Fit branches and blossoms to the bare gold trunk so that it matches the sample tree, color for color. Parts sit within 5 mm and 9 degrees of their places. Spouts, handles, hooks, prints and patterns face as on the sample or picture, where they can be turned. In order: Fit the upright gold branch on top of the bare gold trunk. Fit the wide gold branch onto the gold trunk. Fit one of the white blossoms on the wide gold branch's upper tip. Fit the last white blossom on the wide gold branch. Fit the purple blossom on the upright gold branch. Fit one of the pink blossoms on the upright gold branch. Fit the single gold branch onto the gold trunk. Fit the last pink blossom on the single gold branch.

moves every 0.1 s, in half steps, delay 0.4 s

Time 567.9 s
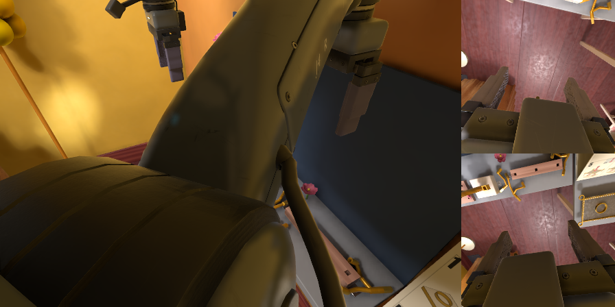C539 R530554332500600500543500410094e489529257 L461560393500600500543500410094e397462414

hold
B499504500
B495514500
B490527500
B486539500
B483548500
B481553500
B480555500
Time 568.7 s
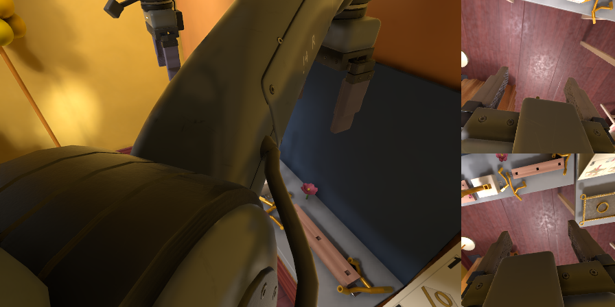C539 R528554334500600500543500410094e487529259 L458560396500600500543500410094e396462416

B481553500
B483548500
B486539500
B490527500
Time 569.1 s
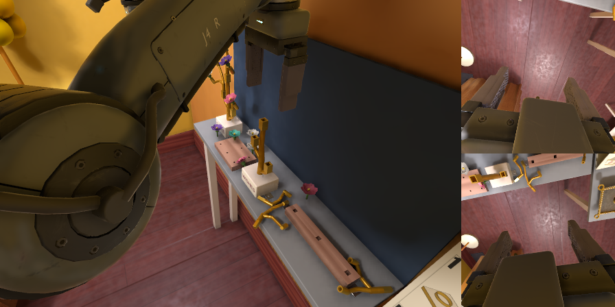C539 R508554353500600500543500410094e467529279 L439560415500600500543500410094e376462436

B495514500
hold
hold
hold
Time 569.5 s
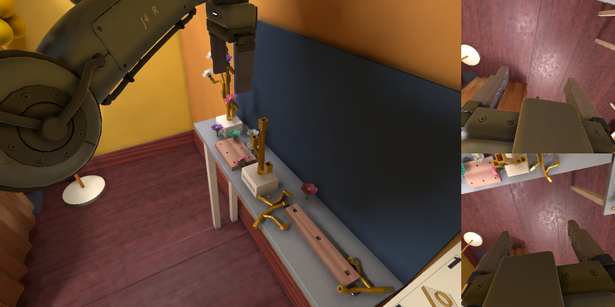C539 R494554367500600500543500410094e454529292 L425560429500600500543500410094e362462449

hold
hold
hold
R500502500 L500502500
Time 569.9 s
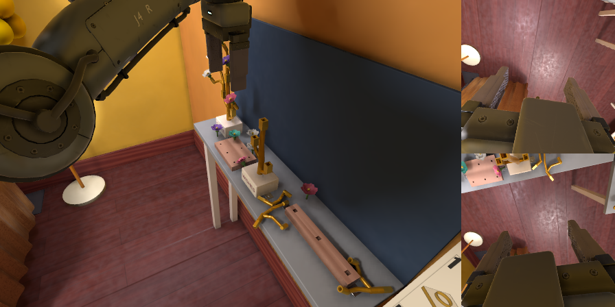C539 R494554367500600500543500410094e453529293 L425560429500600500543500410094e362462450

R500506500e500506500 L500506500e500506500
R500514500e500516500 L500514500e500514500
R500522500e500524500 L500522500e500522500
R500528500e500528500 L500528500e500530500
R500534500e500534500 L500534500e500536500
R500542500e500540500 L500540500e500540500
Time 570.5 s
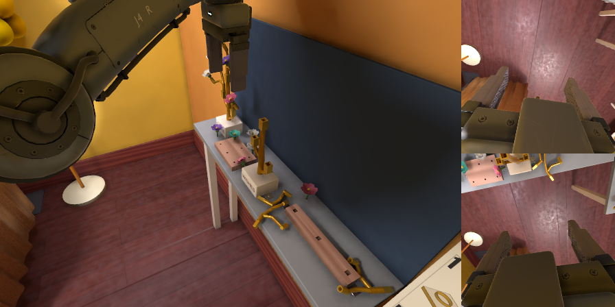C539 R494555367500600500543500410094e453529293 L425561429500600500543500410094e362462450

R500548500e498544499 L500548500e500544500
R500550500e498544499 L500550500e502544501
R500546500e498542499 L498546499e500542500
R500540500e500540500 L500540500e500540500
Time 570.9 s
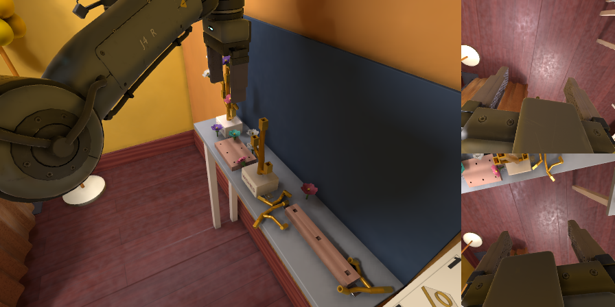C539 R494561367500600500543500410094e453535293 L425567429500600500543500410094e362469450

R500540500e500540500 L500542500e500540500
R500538500e500540500 L500540500e500540500
R500540500e500540500 L500538500e500540500
R500540500e500540500 L500540500e500540500
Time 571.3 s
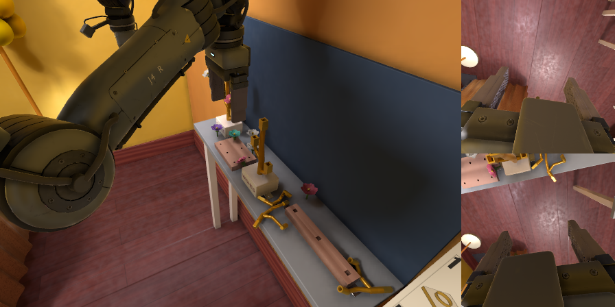C539 R494572367500600500543500410094e453545293 L425578429500600500543500410094e362479450

R500538500e500540500 L500538500e500540500
R500540500e500540500 L500540500e500540500
R500540500e500540500 L500540500e500540500
R500538500e500540500 L500538500e500540500
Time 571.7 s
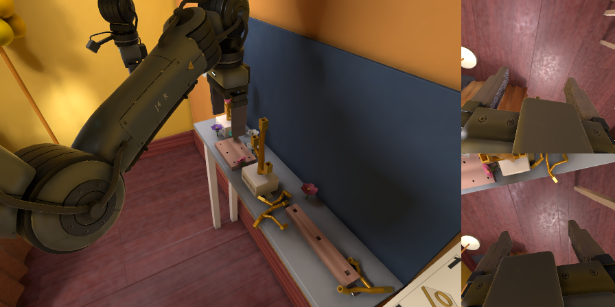C539 R494581367500600500543500410094e453554293 L425587429500600500543500410094e362488450

R500542500e500540500 L500540500e500542500
R500540500e500540500 L500540500e500540500
R500538500e500540500 L500540500e500540500
R500538500e500540500 L501538498e500540500
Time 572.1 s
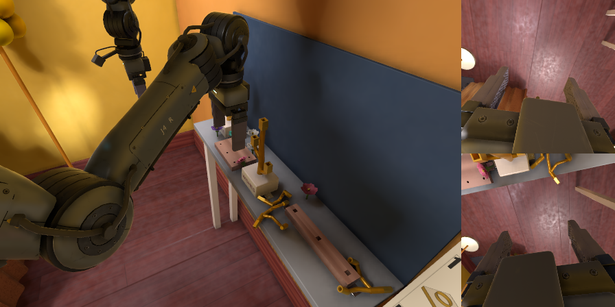C539 R494591367500600500543500410094e453565293 L425597429500600500543500410094e362499450

R500540500e500540500 L500540500e500540500
R500540500e500540500 L500540500e500540500
R500542500e500540500 L500542500e500540500
R500540500e500540500 L500540500e500540500
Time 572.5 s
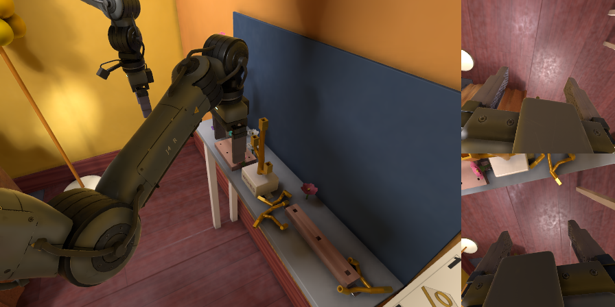C539 R494599367500600500543500410094e453572293 L425605429500600500543500410094e362506450

R500540500e500540500 L500540500e500540500
R500538500e500540500 L500536500e500538500
R500538500e500540500 L500536500e500538500
R500540500e500540500 L500542500e500542500
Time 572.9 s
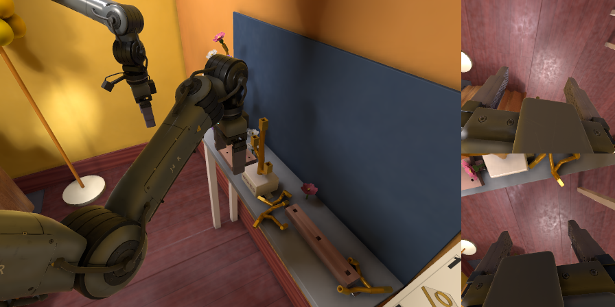C539 R494608367500600500543500410094e452581293 L425614429500600500543500410094e362515450

R500540500e500540500 L500542500e500542500
R500540500e500540500 L500540500e500540500
R500540500e500540500 L500540500e500540500
R500538500e501540498 L500538500e500540500
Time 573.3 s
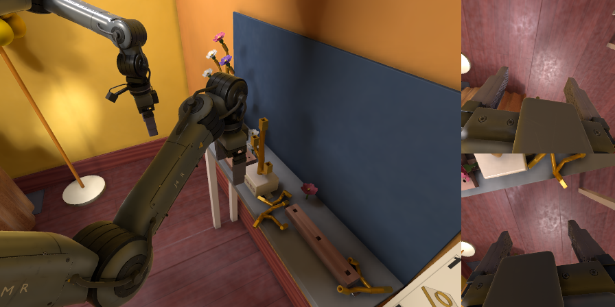C539 R494617367500600500543500410094e452590293 L425622429500600500543500410094e362523450

R500540500e501540498 L500540500e500540500
R500540500e500540500 L500540500e500540500
R500538500e500540500 L500538500e500538500
R500532500e502538501 L500532500e497538500
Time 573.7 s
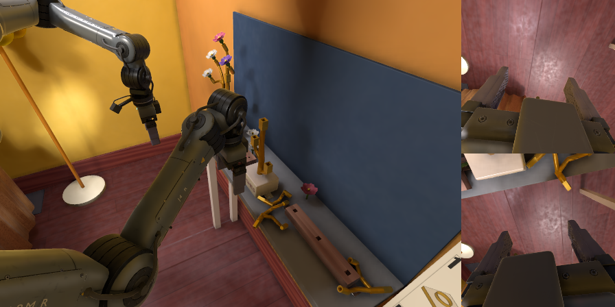C539 R494626367500600500543500410094e452599293 L425632429500600500543500410094e362533450

R500526500e503534502 L500526500e496534499
R500518500e502524501 L500518500e497524500
R500512500e500514500 L500512500e500512500
hold
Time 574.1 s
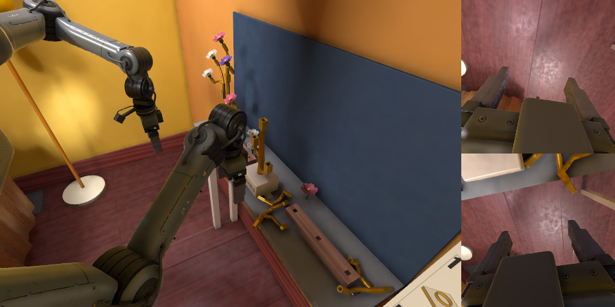C539 R494635367500600500543500410094e453608293 L425641429500600500543500410094e362541450

hold
R503500500500500500460
R514498488500500500460
R530496477500498497460
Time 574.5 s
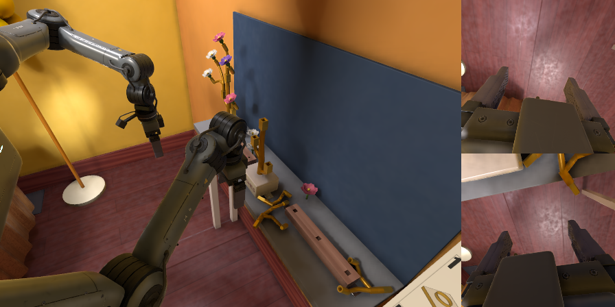C539 R494639367500600500543500410094e453614293 L425645429500600500543500410094e361547450

R553494462500494490500e508508479 L500500500
R572490451501490486500e508510473
R575490446498484479460e511512466
R574490448498480473464e520512457
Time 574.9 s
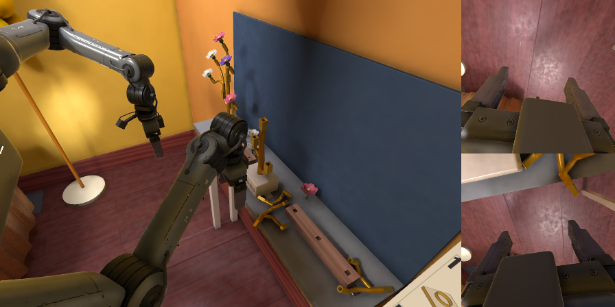C539 R495639366500600500543500410094e453614293 L425645429500600500543500410094e362547450

R566492455496478472500e526508452
R559492462493476472500
R551492466490474473500
R547494468488474476500
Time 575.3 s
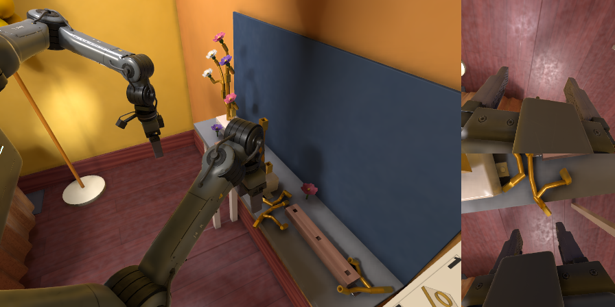C539 R509636356511599500550494414054e456616287 L425645429500600500543500410094e361547450

R544496471487476478500
R540496473486476479500
R538494473484474481500
R536494475482474481500
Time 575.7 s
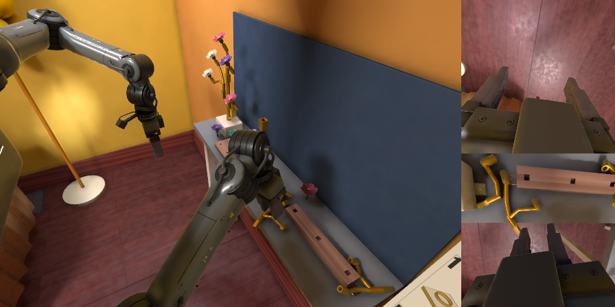C539 R523635347532595499562478425028e462617276 L425645429500600500543500410094e361547450

R535496476479474484500
R532498477480474487500
R531498478480474487500
R528498479478474489500
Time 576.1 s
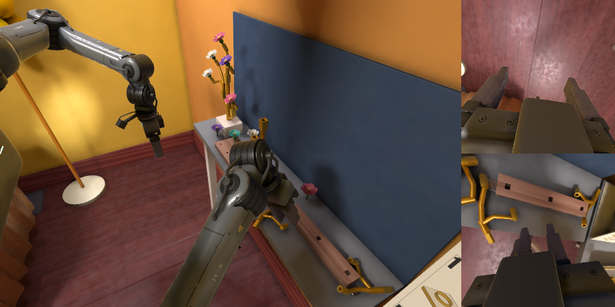C539 R532633340547588496571460442028e468616267 L425645429500600500543500410094e361547450

R528498479477474490500
R527498480476474492500
R524500481475474494500
R523500482474474495500
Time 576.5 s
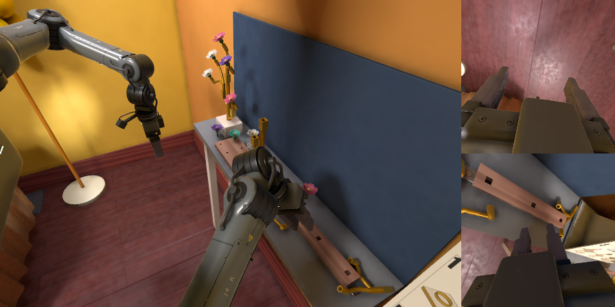C539 R539633335558581493575444465028e474612259 L425645429500600500543500410094e361547450

R524498481475474496500
R523500482477474498500
R520502483476474499500
R519502484473474500500
